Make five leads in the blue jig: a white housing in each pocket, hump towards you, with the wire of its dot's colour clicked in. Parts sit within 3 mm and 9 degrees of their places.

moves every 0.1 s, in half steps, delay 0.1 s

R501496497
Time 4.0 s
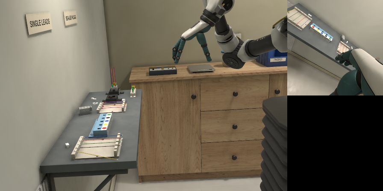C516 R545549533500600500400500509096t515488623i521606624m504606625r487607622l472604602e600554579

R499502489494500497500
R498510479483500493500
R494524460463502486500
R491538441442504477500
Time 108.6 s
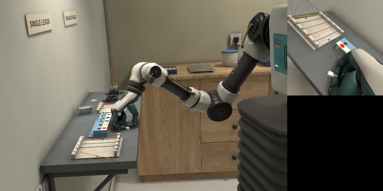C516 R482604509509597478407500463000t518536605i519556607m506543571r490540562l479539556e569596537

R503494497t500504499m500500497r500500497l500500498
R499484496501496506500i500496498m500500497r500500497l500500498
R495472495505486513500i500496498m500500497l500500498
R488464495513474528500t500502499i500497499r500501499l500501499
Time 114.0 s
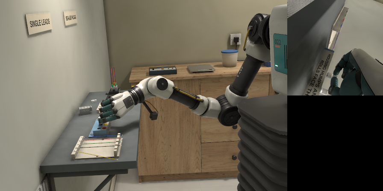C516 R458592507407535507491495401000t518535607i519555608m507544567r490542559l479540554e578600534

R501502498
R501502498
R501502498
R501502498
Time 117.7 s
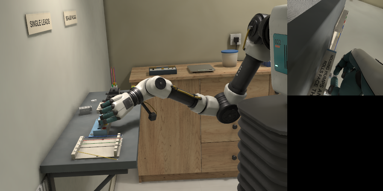C516 R458594507407536501496493400000t518536606i519555608m507543568r490541560l478540555e578599538

hold
hold
R502496500
hold
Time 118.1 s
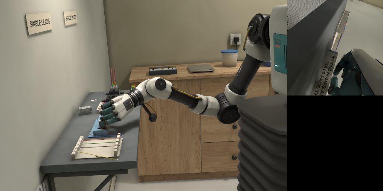C516 R458594507407536501496493400000t518536606i519555608m507543568r490541560l478540555e578599538

hold
R501492498
R501486498
R501478498
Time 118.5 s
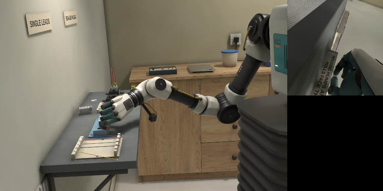C516 R458594507407536501496493400000t518536606i519555608m507543568r490541560l478540555e578599538

R502476500
R502478500
R501482498
R501488498
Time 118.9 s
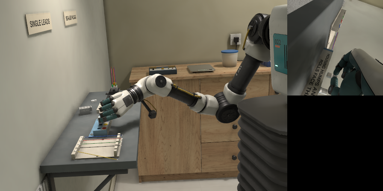C516 R458590507407536501496493400000t518536606i519555608m507543568r490541560l478540555e577598538

hold
hold
R504502499500498502500
R504508499
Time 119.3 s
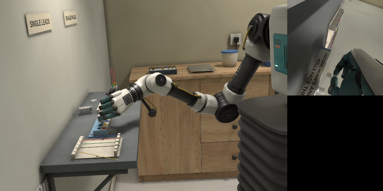C516 R458590507407536501496493400000t518536606i519555608m507543568r490541560l478540555e577598538

R504510499t499503499i501497498
R502506500
R501502498
R501502498
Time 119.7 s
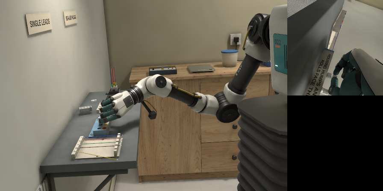C516 R458592507407536500497493400000t517536606i519555608m507543568r490541560l478540555e578599539

R501502498
R502502500
R501502498
R501504498
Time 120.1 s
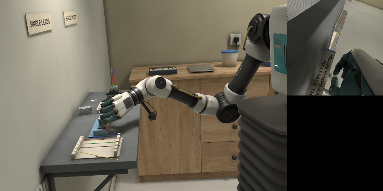C516 R458593507407536501497493400000t517536606i519555608m507543568r490541560l478540555e578599538

R501504498
R504502499
R504500499
hold
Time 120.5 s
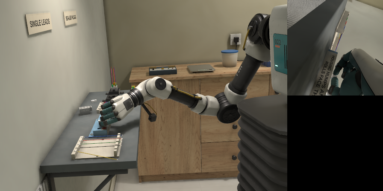C516 R458594507407536501497493400000t517536606i519555608m507543568r490541560l478540555e578599538

R501496498
hold
hold
R501492498
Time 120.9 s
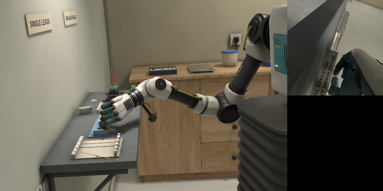C516 R458594507407536501497493400000t517536606i519555608m507543568r490541560l478540555e578599538

R501486498
R501478498
R502476500
R502478500
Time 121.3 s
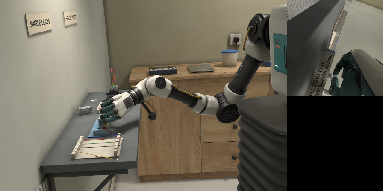C516 R458591507407536500497493400000t517536606i519555608m507543568r490541560l478540555e577598538

R502482500
Rt502503499i500498499
hold
hold
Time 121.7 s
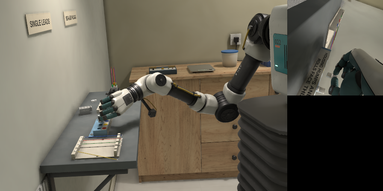C516 R458590507407536501497493400000t518536607i519555608m507543568r490541560l478540555e577598539

R503502497507506504500
R505508497514512507500
R505510495512510505500
R503506495
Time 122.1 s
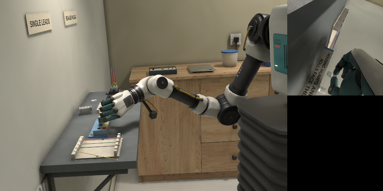C516 R459591507406533507492499400000t518536607i519555608m507543568r490541560l478540555e579601534

R500504498502502501500
R500502500
R502500500
R501500498
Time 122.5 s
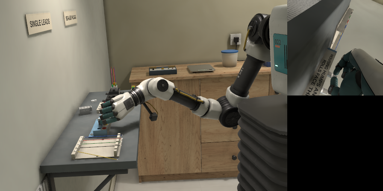C516 R458592507406532509491500400000t518536607i519555608m507543568r490541560l478540555e579601533

R501502498
R501504498
R504506499
R504504499
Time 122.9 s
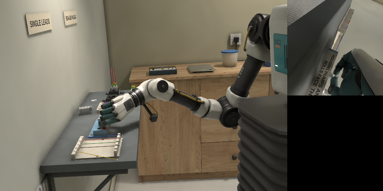C516 R458594507406532509491500400000t518536607i519555608m507543568r490541560l478540555e579601532

R501502498
hold
hold
R502496500
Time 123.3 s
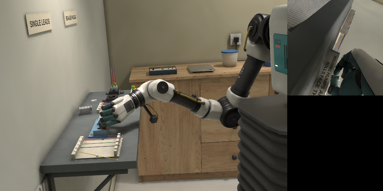C516 R458594507406532509491500400000t518536607i519555608m507543568r490541560l478540555e580601532

hold
R502494500
R501490498
R501482498
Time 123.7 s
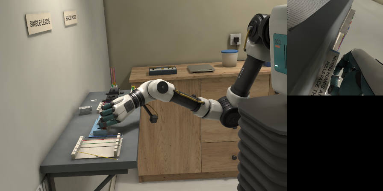C516 R458594507406532509491500400000t518536607i519555608m507543568r490541560l478540555e579601532

R501476498
R502476500
R504478499
R504486499
